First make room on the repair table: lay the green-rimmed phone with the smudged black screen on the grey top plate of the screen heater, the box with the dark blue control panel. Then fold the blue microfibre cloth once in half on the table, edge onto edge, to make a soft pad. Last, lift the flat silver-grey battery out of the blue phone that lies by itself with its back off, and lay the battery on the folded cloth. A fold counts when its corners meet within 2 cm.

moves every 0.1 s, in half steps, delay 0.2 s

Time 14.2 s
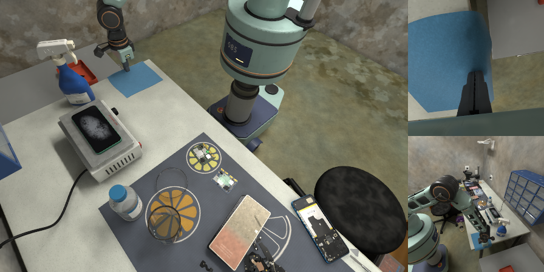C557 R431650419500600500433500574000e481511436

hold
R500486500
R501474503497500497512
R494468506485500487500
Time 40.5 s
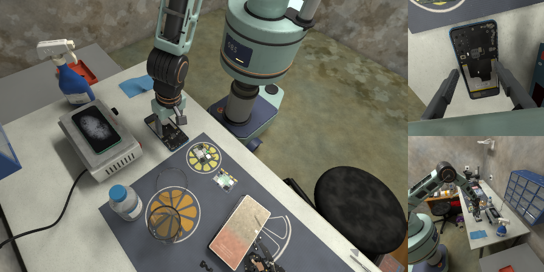C557 R480642350495600496426493433064e509505401

hold
R497500503
hold
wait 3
R502502501
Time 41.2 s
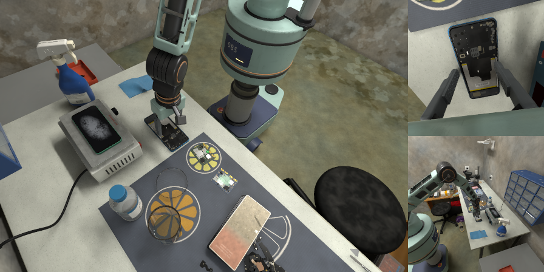C557 R479642350495600496426493433064e509505402

R502506501
R502508501
R502508501
R502508501
R498510499
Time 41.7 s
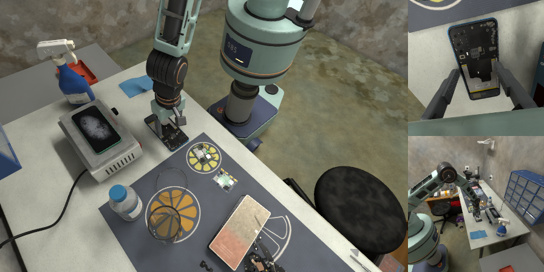C557 R480643350495600496426493433064e509506401

R498508499
R498504499
hold
R499504502500502500496
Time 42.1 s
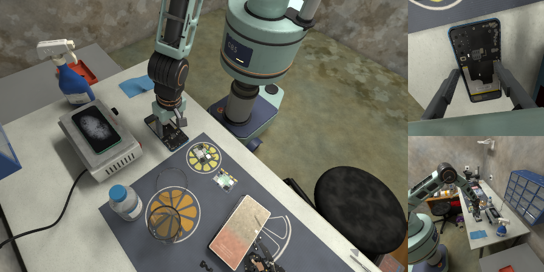C557 R480645350495600495426493433063e509507401

R499506502
R502506501501500498492
R502508501
hold
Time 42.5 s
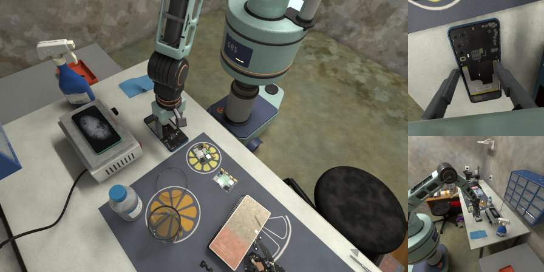C557 R479645350494600495426492434059e509507401

hold
R502500501500500500505
R502496501
R502492501
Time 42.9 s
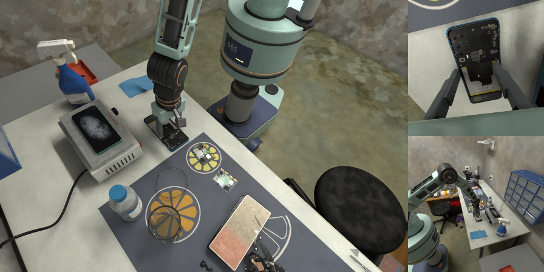C557 R479644350494600494426492433056e509507401

R496530499
R497510497
hold
R501502503503500499495
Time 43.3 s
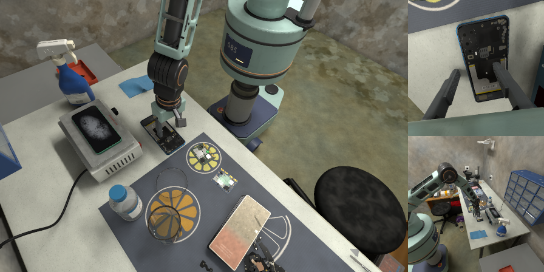C557 R479644350494600494426492433063e509507401

hold
R501498503
R498488499
R495480496501502498510
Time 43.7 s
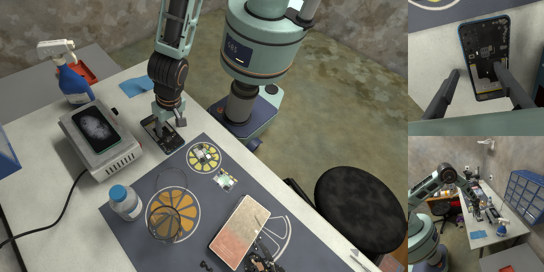C557 R479644350494600495426493433060e509507401

R487482487500502500504
R483492482
R488498485
R494498492501500498500
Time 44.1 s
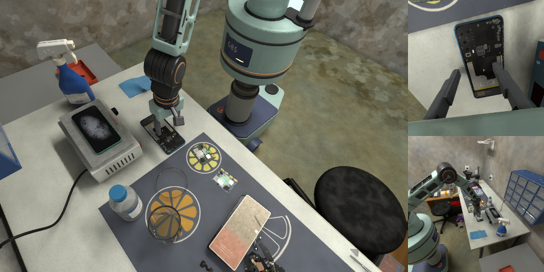C557 R477642349495600496425493434058e508507401

hold
R500500500
hold
hold
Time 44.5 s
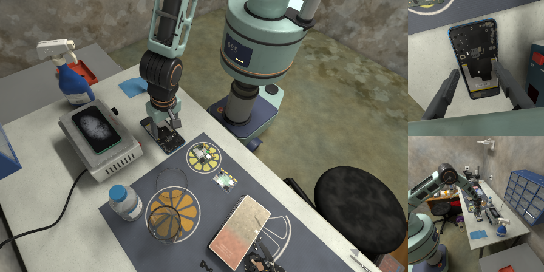C557 R477642347496600496425494434062e508508401

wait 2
R499502502499500502503
R501504503
R501508503
R501510503
R499510502
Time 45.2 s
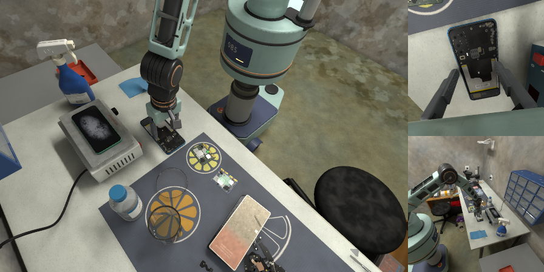C557 R477643347495600496425493434065e508508401

R499508502
R500506500
hold
R500506500
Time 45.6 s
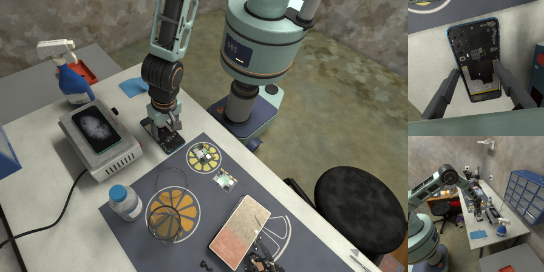C557 R477644347494600495425493434064e508509400

R500506500501500498495
hold
R499508502
hold
hold
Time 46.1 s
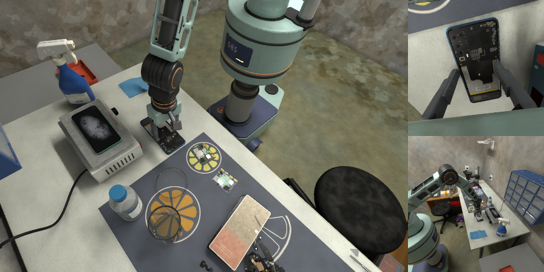C557 R476645347495600495425493434061e507509400

R499508502503500499494
hold
R502506501
hold
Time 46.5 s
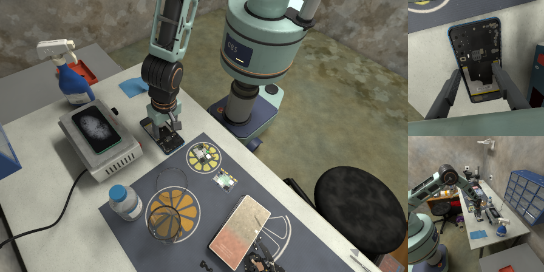C557 R476645347495600496425493434054e507510400

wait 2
R500506500500500500503
hold
R502504501
hold
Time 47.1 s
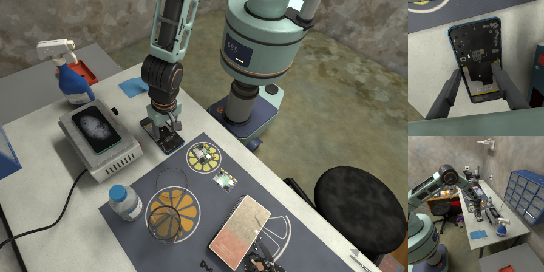C557 R476645347494600495425493434054e508510400

R502506501
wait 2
R502502501
R502498501
R502492501
R500488500
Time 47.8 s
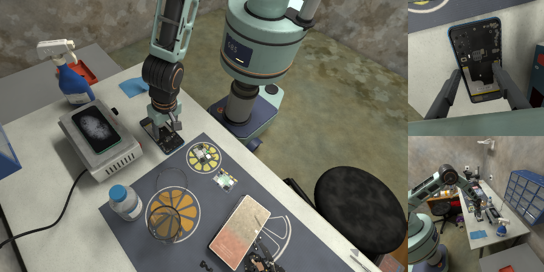C557 R476645347494600495425493434057e508509400

R497486497504500495500
R495486496507500492500
R494490494508500490500
R496490494507498492500
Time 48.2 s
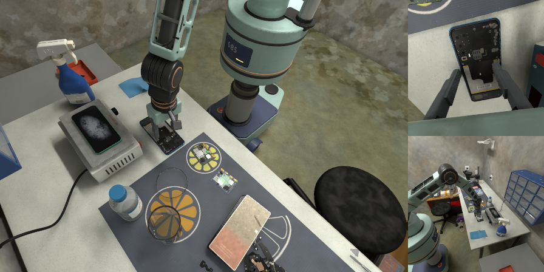C557 R476643347497600497425496434057e507509401

hold
hold
hold
R488508492506502494494
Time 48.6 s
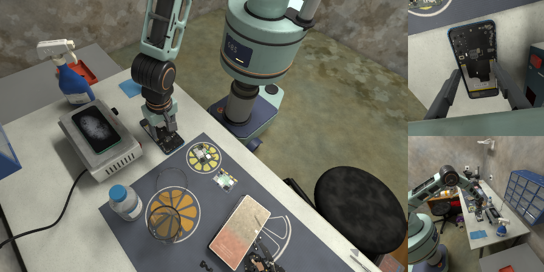C557 R475642346500600500425501433057e505511401

R480512485510502489500
R480516485510502489500
R491514491
R499508496
